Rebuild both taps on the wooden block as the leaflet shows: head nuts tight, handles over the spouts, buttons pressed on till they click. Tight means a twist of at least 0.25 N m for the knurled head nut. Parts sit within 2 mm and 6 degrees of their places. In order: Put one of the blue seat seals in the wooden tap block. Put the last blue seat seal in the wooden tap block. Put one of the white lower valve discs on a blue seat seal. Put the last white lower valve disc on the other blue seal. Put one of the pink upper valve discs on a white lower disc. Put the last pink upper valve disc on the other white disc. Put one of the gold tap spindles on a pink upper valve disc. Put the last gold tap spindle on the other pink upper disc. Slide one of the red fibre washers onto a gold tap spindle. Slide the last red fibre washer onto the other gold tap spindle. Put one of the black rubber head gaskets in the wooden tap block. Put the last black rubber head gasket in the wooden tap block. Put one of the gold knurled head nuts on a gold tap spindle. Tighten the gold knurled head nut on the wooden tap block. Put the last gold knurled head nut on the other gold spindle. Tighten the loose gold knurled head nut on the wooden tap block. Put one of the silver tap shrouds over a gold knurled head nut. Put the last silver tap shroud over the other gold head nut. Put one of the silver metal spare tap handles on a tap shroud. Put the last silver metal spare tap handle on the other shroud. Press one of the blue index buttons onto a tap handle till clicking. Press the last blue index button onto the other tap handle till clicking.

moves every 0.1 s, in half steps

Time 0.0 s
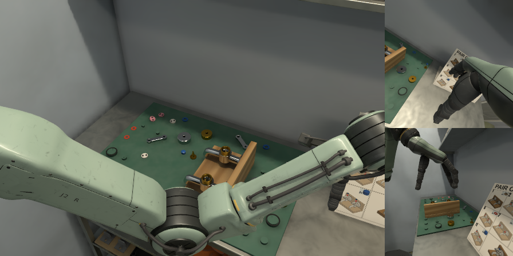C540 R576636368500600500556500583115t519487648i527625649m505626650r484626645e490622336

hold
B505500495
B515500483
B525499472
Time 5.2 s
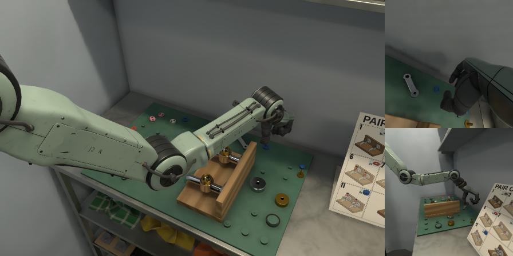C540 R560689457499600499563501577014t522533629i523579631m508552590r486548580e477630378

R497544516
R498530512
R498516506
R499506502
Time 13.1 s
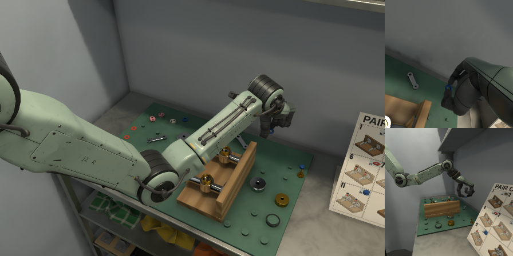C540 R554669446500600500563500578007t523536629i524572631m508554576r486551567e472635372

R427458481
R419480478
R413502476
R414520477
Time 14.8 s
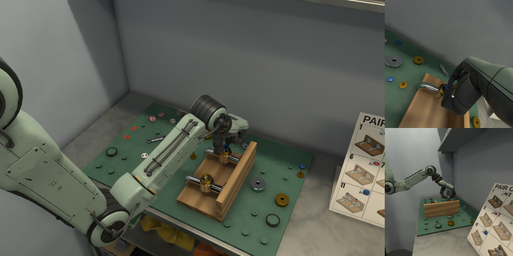C540 R520679437500600500563500578007t523536629i524572631m508554576r486551567e445650357

R499508504
R499506502
R500506500
hold
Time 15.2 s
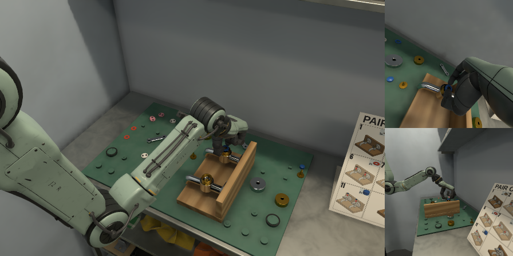C540 R520680437500600500563500578007t523536629i524572631m508554576r486551567e444650356

hold
hold
R498502499t499503499i500497499
Rt500499500i500499500
R500502500i500501500
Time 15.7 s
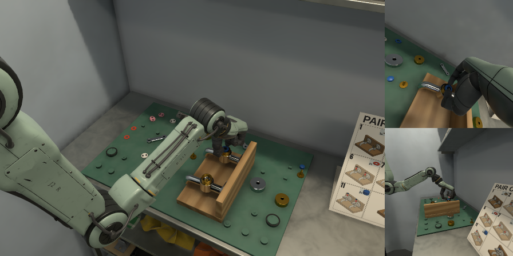C540 R520681437500600500563500578008t522536629i524572631m508554576r486551567e444650356

hold
Rt500499500i500503500m500500501r500500501
R500498500t500498500i499505500m500499506r500498506
R500494500t500499500m500500507r500497508
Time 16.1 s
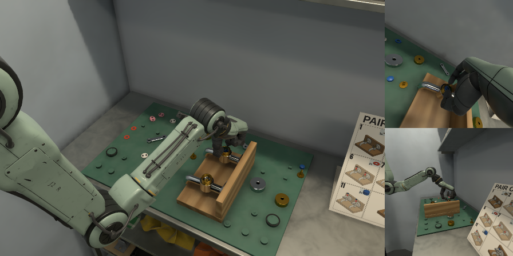C540 R520680437500600500563500578011t523534629i524576631m508553580r486550571e444650356

R500488500t500501500m500500507r500497508
R500484500m500500507r500499506
R500484500m500499506r500500504
R500490500
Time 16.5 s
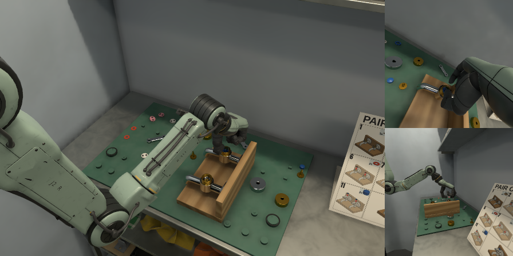C540 R520677437500600500563500578011t523535629i523578631m508552588r486548578e445650357

Rm500500502r500500501
Rr500500501
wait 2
R496494507
R490490518t499499500
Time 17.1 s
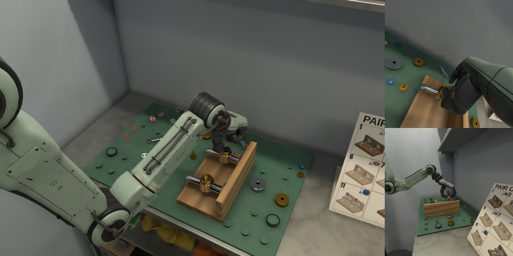C540 R520677438500600500563500578010t523536629i523578631m508552589r486548580e445649357

R482492534
R473500551
R466508568
R458514580
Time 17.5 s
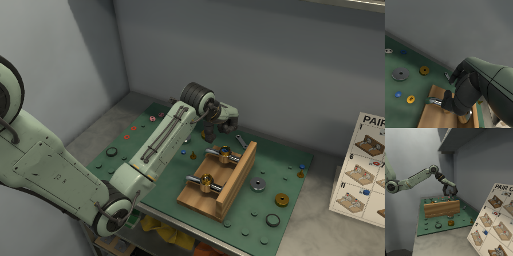C540 R513677451500600500563500578011t522535629i523578631m508552589r486548580e445648362

R455520588
R452524591
R451526592
R452528591
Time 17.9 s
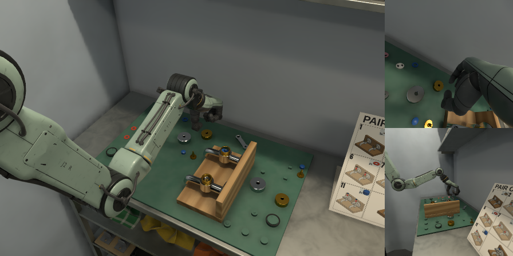C540 R502683471500600499563501578011t522535629i523578631m508552589r486548580e445646371

R454530589
R454532589
R457534582
R462532573
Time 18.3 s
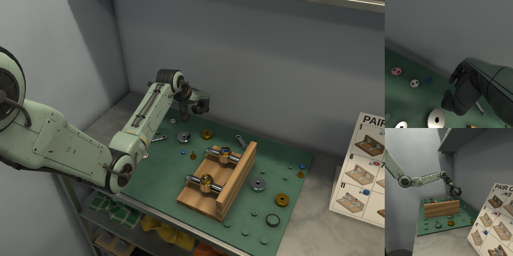C540 R493689488500600499563501578011t522535629i523578631m508552589r486548580e444641384

R468528559
R474524546
R484518531
R490512521
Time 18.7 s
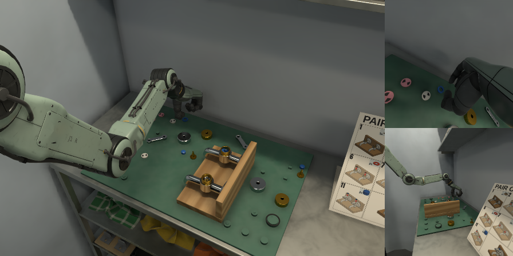C540 R487695500500600500563500578011t522535629i523578631m508552589r486548580e444637392

hold
hold
R501500498
hold
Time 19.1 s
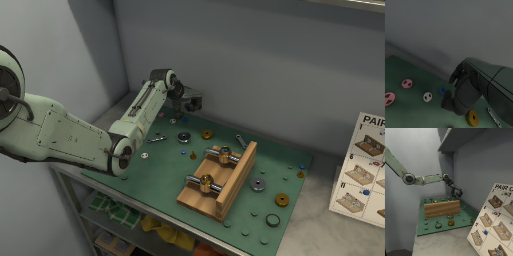C540 R487695500500600500563500578011t522535629i523578631m508552589r486548580e444636392

R500502500
R497510503
R495518506
R495524506
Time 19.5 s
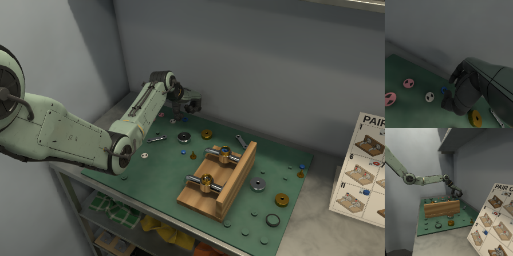C540 R486698501500600500563500578011t522535629i523578631m508552589r486548580e444636393

R496526505
R497524500
R498518499500502500500
R498512499
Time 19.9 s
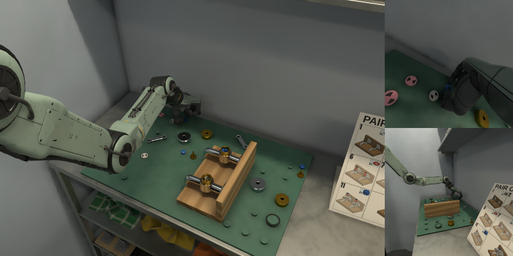C540 R486703501500600500563500577011t522535629i523578631m508552589r486548580e444635394

R500506500
R500504500
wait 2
Rt500502500i500498500
Rt501505500i501495500
